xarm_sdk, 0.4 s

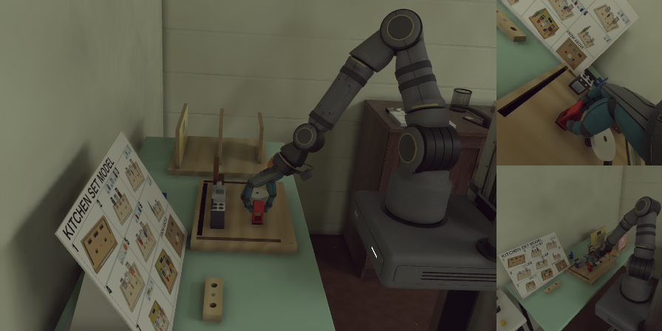R 410 -92 46, 2 4 -100, 100 0 2, 22, tips 12 23 104, 17 57 105, 4 57 105. Base. Camera 502 931 621, -5 -91 -41, -100 3 6
arm.set_servo_cartesian([410.4, -92.0, 46.0, 178.9, -2.4, 89.9])
arm.set_gripper_position(228)
arm.move_thumb(12.2, 22.8, 103.8)
arm.move_index(17.1, 56.8, 105.0)
arm.move_middle(3.8, 57.3, 104.6)
base.move(0.0, 0.0, 0.0)

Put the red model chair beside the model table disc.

arm.set_servo_cartesian([409.8, -91.4, 35.1, 178.9, -2.3, 89.9])
arm.set_gripper_position(73)
arm.move_thumb(13.7, 33.6, 101.4)
arm.move_index(16.9, 49.5, 103.2)
arm.move_middle(3.9, 53.6, 103.4)
base.move(0.1, 0.0, 0.0)
